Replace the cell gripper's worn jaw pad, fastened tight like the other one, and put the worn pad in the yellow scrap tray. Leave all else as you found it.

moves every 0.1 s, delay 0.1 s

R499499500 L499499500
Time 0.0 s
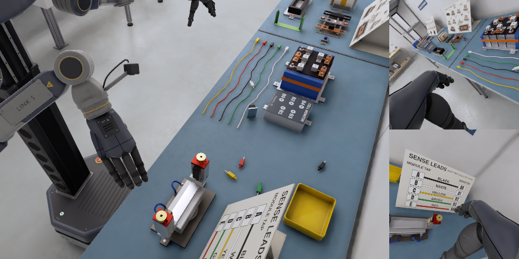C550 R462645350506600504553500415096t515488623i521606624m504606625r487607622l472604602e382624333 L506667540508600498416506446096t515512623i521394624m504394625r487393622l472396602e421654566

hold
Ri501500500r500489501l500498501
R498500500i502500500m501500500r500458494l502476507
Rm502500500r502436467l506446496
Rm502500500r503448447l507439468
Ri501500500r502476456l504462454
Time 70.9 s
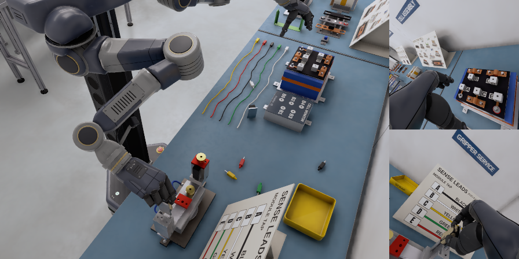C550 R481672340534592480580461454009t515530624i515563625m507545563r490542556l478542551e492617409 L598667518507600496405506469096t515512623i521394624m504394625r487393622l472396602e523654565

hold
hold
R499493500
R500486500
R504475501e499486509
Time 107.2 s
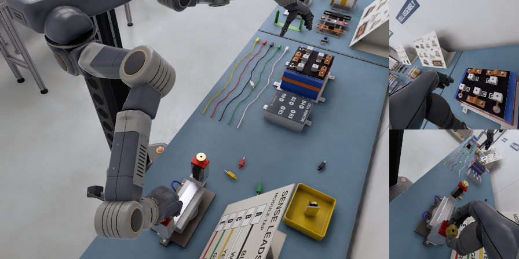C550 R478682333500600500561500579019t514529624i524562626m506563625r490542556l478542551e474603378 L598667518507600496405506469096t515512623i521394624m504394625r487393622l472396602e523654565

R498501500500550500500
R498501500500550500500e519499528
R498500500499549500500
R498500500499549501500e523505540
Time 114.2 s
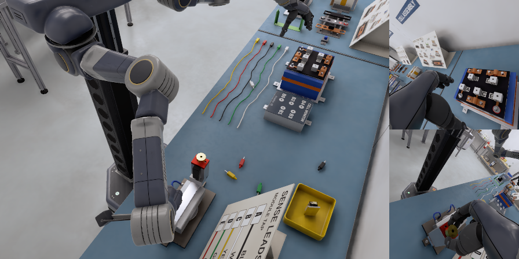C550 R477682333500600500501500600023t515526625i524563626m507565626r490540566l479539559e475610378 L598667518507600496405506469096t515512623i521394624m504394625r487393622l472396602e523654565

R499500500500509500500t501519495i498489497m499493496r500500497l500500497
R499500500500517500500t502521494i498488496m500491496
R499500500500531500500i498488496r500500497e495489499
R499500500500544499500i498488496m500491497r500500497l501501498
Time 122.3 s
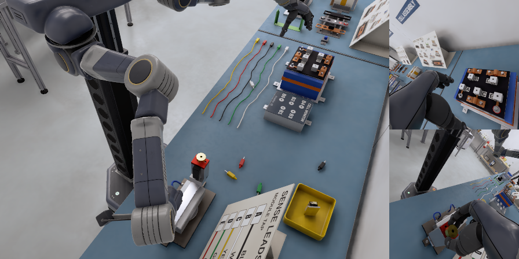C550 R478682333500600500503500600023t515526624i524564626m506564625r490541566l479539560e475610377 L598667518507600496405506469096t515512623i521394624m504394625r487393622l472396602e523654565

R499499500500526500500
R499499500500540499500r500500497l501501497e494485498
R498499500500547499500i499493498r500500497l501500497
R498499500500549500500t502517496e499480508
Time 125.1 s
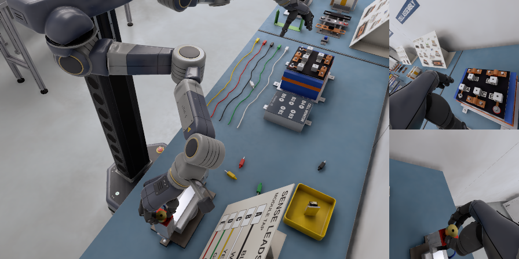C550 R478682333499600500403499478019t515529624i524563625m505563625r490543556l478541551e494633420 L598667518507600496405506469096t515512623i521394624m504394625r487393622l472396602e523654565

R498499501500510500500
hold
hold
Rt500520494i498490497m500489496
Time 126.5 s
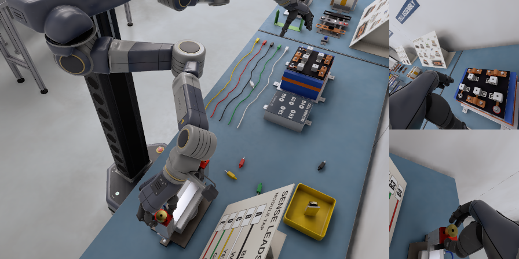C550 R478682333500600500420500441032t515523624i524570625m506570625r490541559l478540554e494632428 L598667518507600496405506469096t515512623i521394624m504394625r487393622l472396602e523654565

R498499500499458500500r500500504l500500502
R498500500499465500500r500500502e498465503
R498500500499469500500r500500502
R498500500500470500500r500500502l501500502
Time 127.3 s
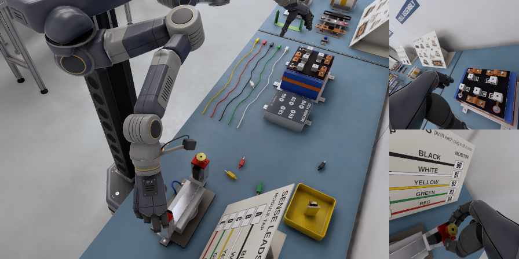C550 R477682334500600501518501402032t515523624i524570625m506570625r490540566l479540559e492610429 L598667518507600496405506469096t515512623i521394624m504394625r487393622l472396602e523654565

R498499499499457500500e498500461
R499500499500452500500
R499500500500449500500e490503448
R498500500500447499500
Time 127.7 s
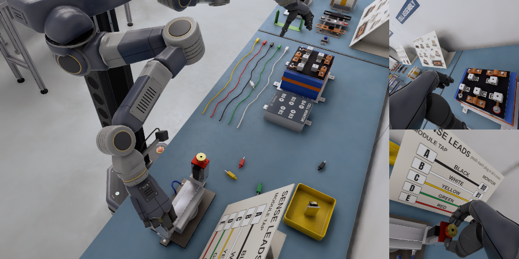C550 R478682333499600500573500431032t515523624i524570625m506570625r490540566l479540559e492610412 L598667518507600496405506469096t515512623i521394624m504394625r487393622l472396602e523654565

R498500500501446499500e484508451
R498500501501445500500
R498500501501445500500e483508464
R497501501501446501500e480493468
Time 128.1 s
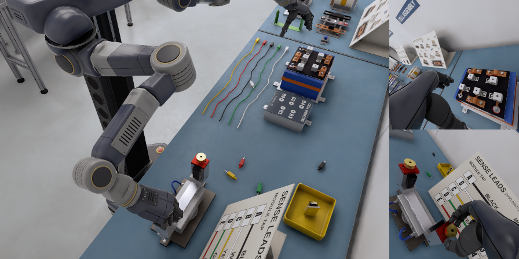C550 R478682333500600499600500507032t515523624i524570625m506570625r490540566l479540559e485614392 L598667518507600496405506469096t515512623i521394624m504394625r487393622l472396602e523654565

R498500501501447501500e478482472
R499499500501447500500e480486477
R499499500500446500500e486496483
R498499500500450500500e493504490
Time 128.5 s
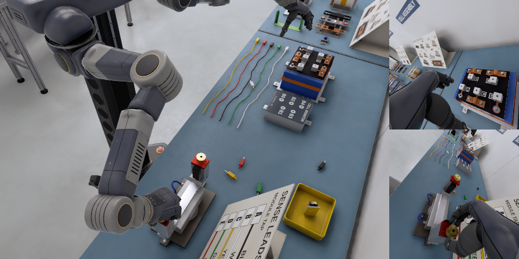C550 R478682333500600500562500578032t515523624i524570625m506570625r490540566l479540559e477609380 L598667518507600496405506469096t515512623i521394624m504394625r487393622l472396602e523654565

R499499500500458500500
R499500500500471500500
R499500501500487500500
R498500501500497500500e499499499
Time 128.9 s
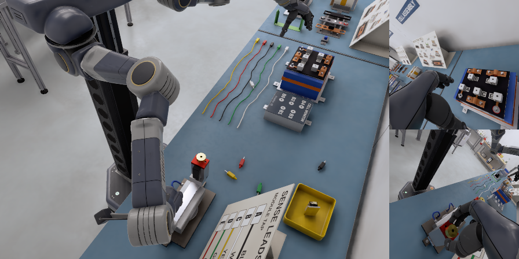C550 R478682333500600500503500600032t515523624i524570625m506570625r490540566l479540559e476612378 L598667518507600496405506469096t515512623i521394624m504394625r487393622l472396602e523654565

hold
hold
R499500500
Rt500505500i500495500m500495500
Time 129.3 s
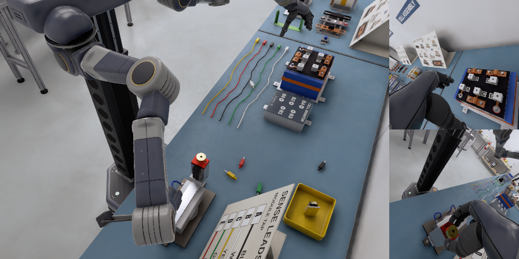C550 R477682333500600500500500600032t515523624i524570625m506570625r490540566l479540559e476612378 L598667518507600496405506469096t515512623i521394624m504394625r487393622l472396602e523654565

hold
Rt500505500i500495500m500495500
R499499501500501500500t501500500i500495500m500495500
Ri500495500m500495500
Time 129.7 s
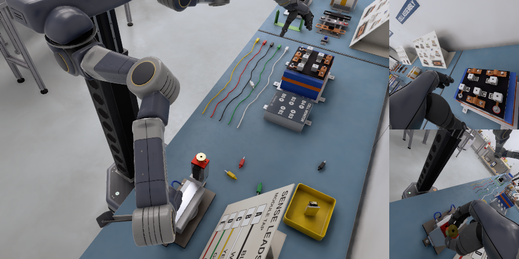C550 R477682333500600500501500600024t515526625i524565625m506566625r490540566l479540559e476612378 L598667518507600496405506469096t515512623i521394624m504394625r487393622l472396602e523654565

R499500500i500497500m500501500
R499500500500501499500t500510498i499498499m500497499r500500499
Rt501519495i498494498m500493497r500500497l500500498
R499500500500504500500t501520495m500492497
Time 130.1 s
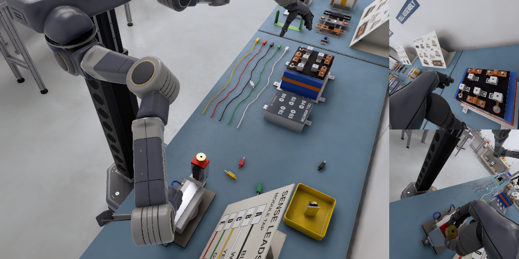C550 R478682333500600500502500600022t515527624i524563625m506564625r490540566l479540559e476612378 L598667518507600496405506469096t515512623i521394624m504394625r487393622l472396602e523654565

R499500500500511500500t501517496i499493498r500500497l501500497
R499499501500523500500t501517495i499492497r500500497
R498500501500537500500i499491497m499491496r500500497l501501498e496487500
R498500500500546500500t502518495r500500497l500500498
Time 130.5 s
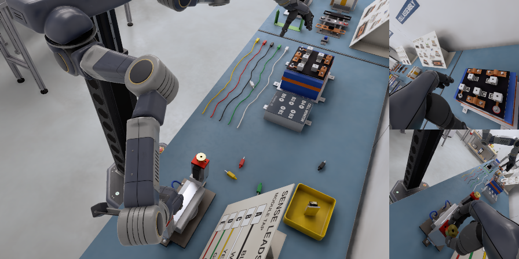C550 R478682333500600500528500596020t514528624i524563625m507564625r490540562l479540556e475610377 L598667518507600496405506469096t515512623i521394624m504394625r487393622l472396602e523654565

R499499500500549500500t503519494r500500497l500500498e500481508
R499499500499549500500t503521493i498490497m500490496l500500498
R499499500499549499500t503523493i498489497m500489496r500501497l500501498
R499500501500550499500l500501498
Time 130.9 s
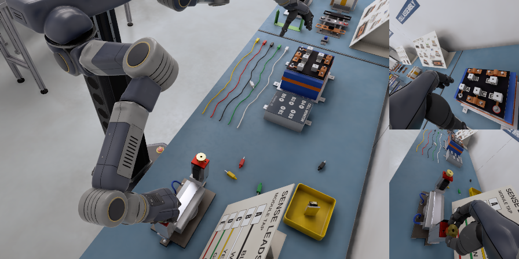C550 R478682333500600500586500550019t515529624i524563625m506564625r490540559l479540553e475602381 L598667518507600496405506469096t515512623i521394624m504394625r487393622l472396602e523654565

R499500501500550500500l500501498e515493528
R499500501500549500500e521503535
R499500500500549500500i498489496r499501499l500501499
R499500500500549501500
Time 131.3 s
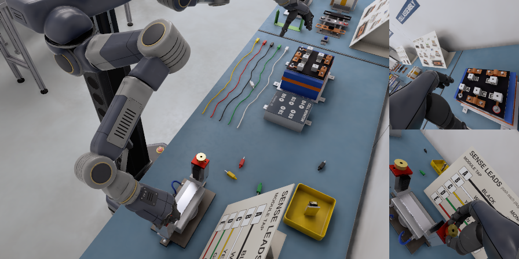C550 R478682333500600500597500475019t515529624i524563625m506564625r490541557l478541551e482599393 L598667518507600496405506469096t515512623i521394624m504394625r487393622l472396602e523654565

R498500501500549501500e519510551
R498500500499546500500t503522492r500502499
R498500500499540500500
R498500500500536500500
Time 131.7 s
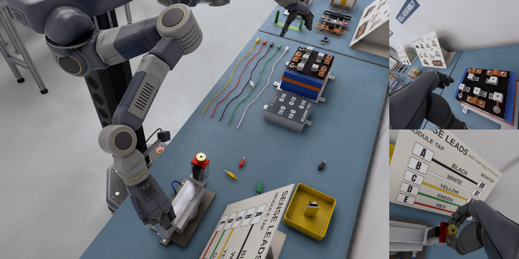C550 R478682333500600500556500417019t515529624i524563625m506564626r490542556l478542551e489602414 L598667518507600496405506469096t515512623i521394624m504394625r487393622l472396602e523654565

R498500500501533501500e505509532
R498500500500530501500
R499500500500529500500
R499499500500529500500e505526520
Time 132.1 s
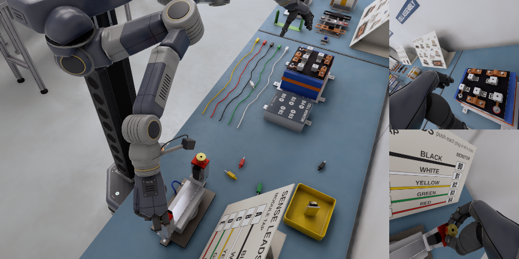C550 R478682333500600500510500400019t516530624i525564625m506564626r490543556l478542551e491605428 L598667518507600496405506469096t515512623i521394624m504394625r487393622l472396602e523654565

R499499500500531500500e507548520
R498499500500532500500e505553513
R498500500500534500500
R499500500500539499500
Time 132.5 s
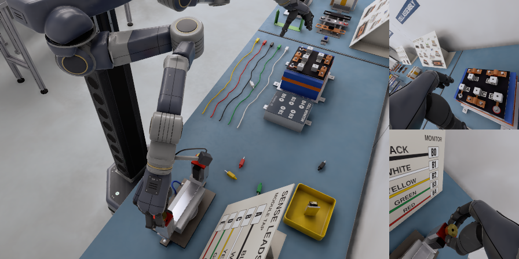C550 R478682333500600500463500407019t516530624i525564625m506564626r490543556l478542551e493622436 L598667518507600496405506469096t515512623i521394624m504394625r487393622l472396602e523654565

R498500500501545499500e501522479
R498500500501548499500
R498500500500549499500t501521493i497487496m500488495e500505461
R498499500500544500500
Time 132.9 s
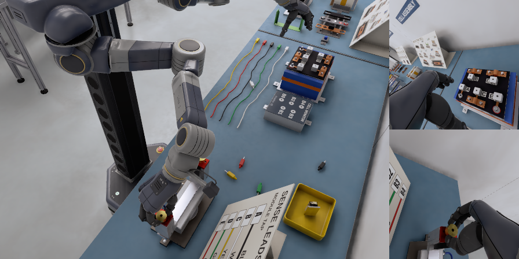C550 R478683333500600500412500452019t516529624i525564625m506564625r490543556l478542551e494633427 L598667518507600496405506469096t515512623i521394624m504394625r487393622l472396602e523653565

R498499500501535499500e498493463
R498499500501520499500
R498499501500507499500
hold
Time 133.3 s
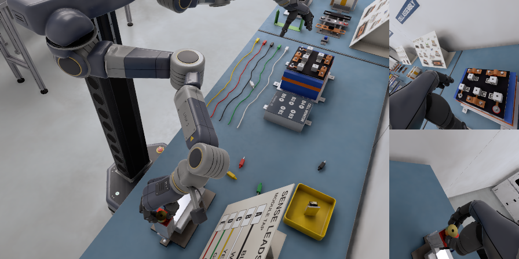C550 R478682333499600500400499493019t515529624i524563625m507563625r490543556l478542551e493631414 L598667517507600496405506469096t515512623i521394624m504394625r487393622l472396602e523654565

hold
Rt501518494i498491497m499491496
Rt500507499i499496499m500497499
R498500501501499500500t500499500i500501500m500501500
R498500501501497500500t500498500i500502500m500502500
R499500501500487500500t500498500i500503500m500504500
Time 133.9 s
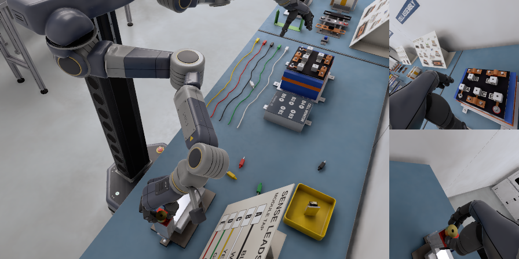C550 R477682333500600500400500493022t515527625i524564625m507564625r490543556l478542551e493631414 L598667518507600496405506469096t515512623i521394624m504394625r487393622l472396602e523654565

R499500500500476499500t500497500i500504500m500504500
R499499500500462499500t500496500i500505500m500505500r500499502l500499501e502500534
R499499500500452500500t500498500r500498506l501498505
R499500501499450500500r500498504l500498504e499491536
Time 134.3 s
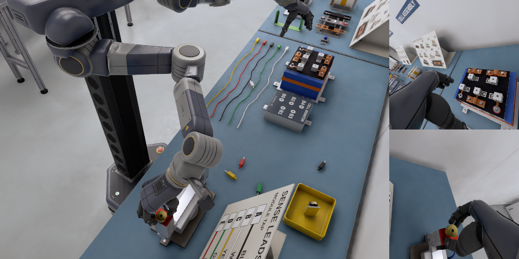C550 R478682333501600501409501458030t515524625i524568626m506568625r490543556l478542551e494632423 L598667518507600496405506469096t515512623i521394624m504394625r487393622l472396602e523654565

R498500500499452500500r500497504l501498506e500474526
R498499499499458500500r500499505e499464514
R499500499499465500500l501499504
R499500500499468500500e496462493
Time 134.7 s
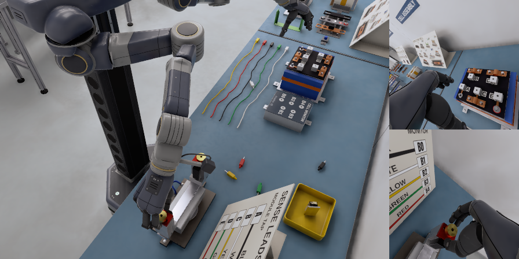C550 R478682333500600501460501408032t515523625i524570625m506570625r490540562l479539557e493622435 L598667518507600496405506469096t515512623i521394624m504394625r487393622l472396602e523654565

R498500500500469500500r500500502l500500501e496465488
R497500500500470500500r500500501e498482485
R497500500500470500500
R499500500500469500500
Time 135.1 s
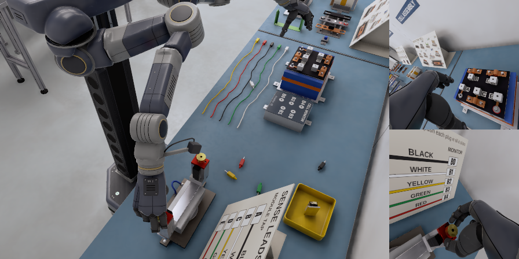C550 R478682333500600501506501400032t515523625i524570625m506570625r490540566l479539559e492609430 L598667518507600496405506469096t515512623i521394624m504394625r487393622l472396602e523654565

R499500500499464500500
R498500499499457500500
R498499499500452500500e495503452
R499499499500448500500
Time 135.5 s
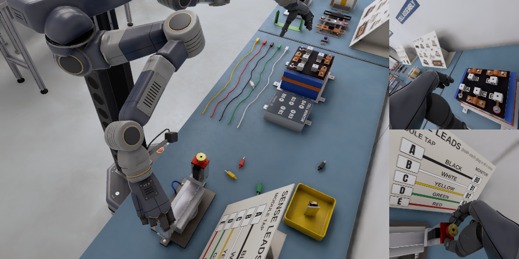C550 R478683333500600500558500419032t515523625i524570625m506570625r490540566l479539559e492609418 L598667518507600496405506469096t515512623i521394624m504394625r487393622l472396602e523654565

R499500500500446500500e487505449
R498501500501446500500
R498500500501446500500e484511458
R497500501501446500500
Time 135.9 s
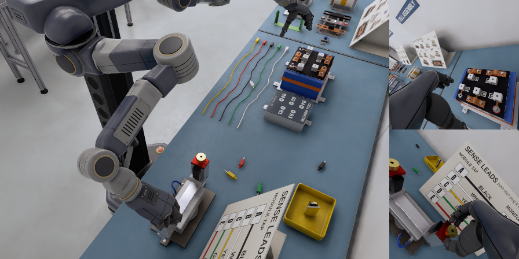C550 R478682333500600499599500486032t515523625i524570625m506570625r490540566l479539559e487612396 L598667518507600496405506469096t515512623i521394624m504394625r487393622l472396602e523654565

R497501502502446500500e482501469
R498501501501446501500e478484471
R499499500500446500500e480484477
R498498500500447500500e486495483
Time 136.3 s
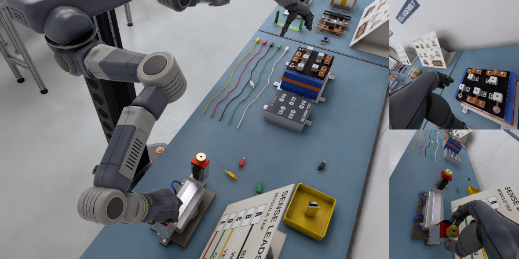C550 R478683333500600500577500564032t515523625i524570625m506570625r490540566l479539559e479611382 L598667518507600496405506469096t515512623i521394624m504394625r487393622l472396602e523654565

R498499500500451500500e491500489
R499500500500458500500
R500499500500470500500e502509499
R499500501500486500500
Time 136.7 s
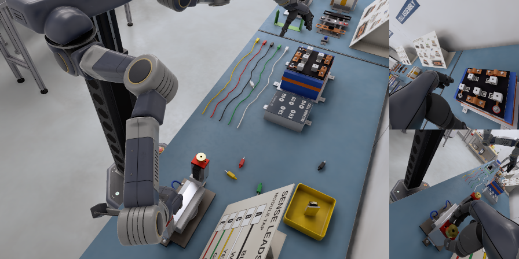C550 R477682333500600500513500599032t515523625i524570625m506570625r490540566l479539559e475610377 L598667518507600496405506469096t515512623i521394624m504394625r487393622l472396602e523654565

R498500501
hold
hold
R499500500t500506500i500495500m500495500
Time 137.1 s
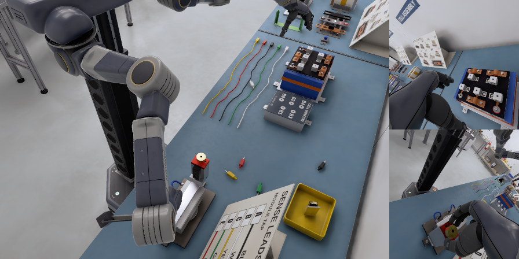C550 R477682333500600500500500600032t515523625i524570625m506570625r490540566l479539559e476611378 L598667518507600496405506469096t515512623i521394624m504394625r487393622l472396602e523654565

R499500500500501500500
Rt500506500i500494500m500495500
R499500501500501500500t499500500i500494500m500495500
Ri500494500m500495500
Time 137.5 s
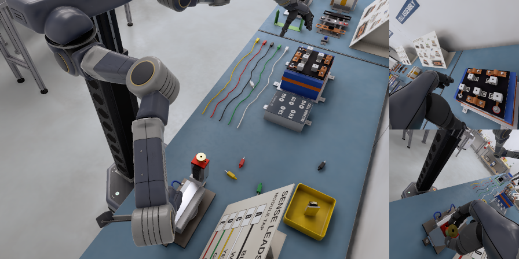C550 R478682333500600500501500600023t515527625i524565626m506566626r490540566l479539559e476611378 L598667518507600496405506469096t515512623i521394624m504394625r487393622l472396602e523654565

Rt500507498i499498499m500498499
R499500500500501500500t501518495i499496498m500496497r500501498l500501498
R499500499500502500500t502526492i498492497m499492496r500500497l501500497
R499499500500508500500t503525492i498490497m499491496r500500497l501501497
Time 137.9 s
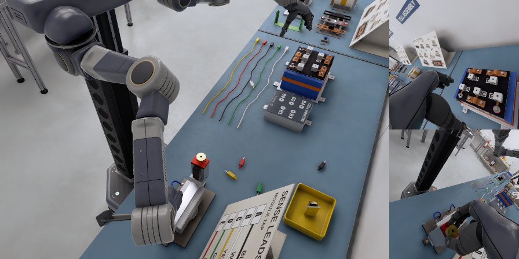C550 R478683333500600500503500600021t515528624i524564625m507564625r490540565l478539558e476611378 L598667518507600496405506469096t515512623i521394624m504394625r487393622l472396602e523654565

R499499501500517500500i498489496m499489496r500500497l501501497
R499499501500531500500r500500497e494488496
R499499501500544499500t502523492r500500497l500500498
R499499501500549499500r500500497l500500498
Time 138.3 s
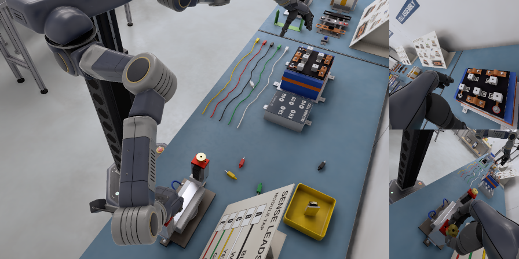C550 R477683333499600500538500592020t516529624i524564625m506564625r490540561l479540555e474608377 L598667518507600496405506469096t515512623i521394624m504394625r487393622l472396602e523654565

R499499501500549500500e502481511
R499499500500549500500r500501497l500501498
R499499500500549500500e511489521
R499499500499549500500
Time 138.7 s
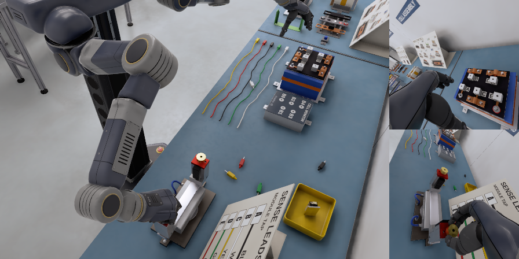C550 R477683333500600501592500540020t516529624i524564625m506564625r490541558l479541553e475600382 L598667518507600496405506469096t515512623i521394624m504394625r487393622l472396602e523654565

R499499500499550500500r500501499l500501499e520499534
R499499500500550500500
R499500500500549500500e522507544
R499499500500549500500t501522493r499501499l500500499
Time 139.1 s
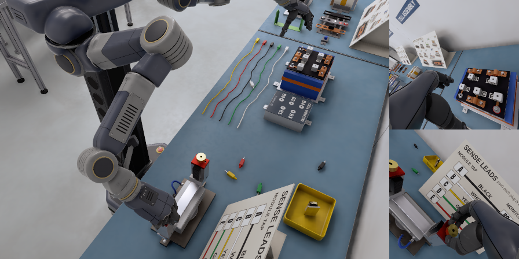C550 R478683333500600501593500464020t516529624i524564625m506564625r490542557l478542551e483599396 L598667518507600496405506469096t515512623i521394624m504394625r487393622l472396602e523654565

R498499500500548500500
R498499500499544500500e508500545
R498500500499540501500e507508541
R497500500500537500500e506512535
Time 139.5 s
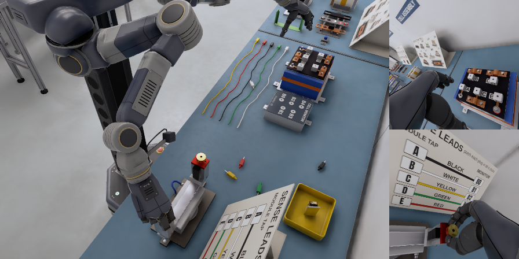C550 R478683333500600500548500412020t515529624i524564625m506565625r490542556l478542551e489600417 L598667518507600496405506469096t515512623i521394624m504394625r487393622l472396602e523654565

R497499500500533500500
R498500500500530500500
R498500499500528500500
R498499500500529500500e507542517
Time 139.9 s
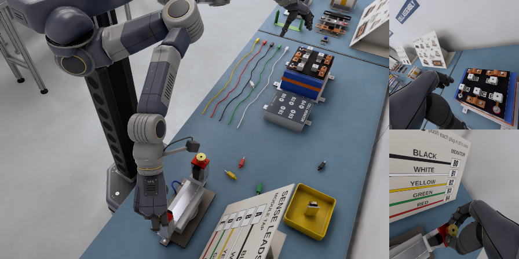C550 R478683333500600500500500400020t515530624i524564625m506565625r490542556l478542551e491605429 L598667518507600496405506469096t515512623i521394624m504394625r487393622l472396602e523654565

R498499499500532500500e507556514
R498499499500534500500e503562505
R498499500500539499500e500555493
R497500500501546499500
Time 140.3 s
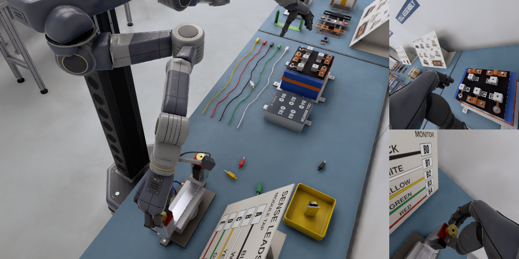C550 R478683333500600500453500412020t515530624i524564625m506565625r490542556l478542551e493626436 L598667518507600496405506469096t515512623i521394624m504394625r487393622l472396602e523653565

R497500500501549499500
R497500500500550500500e501501459
R497499500500545500500
R497499501501536499500e498490464
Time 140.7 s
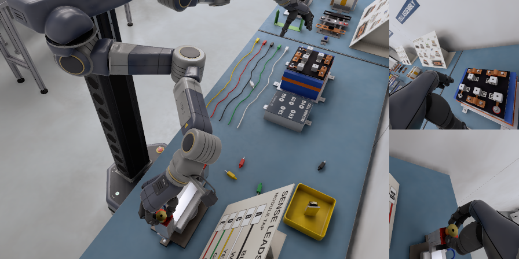C550 R478683333499600499406499467020t515529624i524564625m506564625r490542556l478542551e493636423 L598667518507600496405506469096t515512623i521394624m504394625r487393622l472396602e523654565

R497499501501522499500
hold
hold
hold
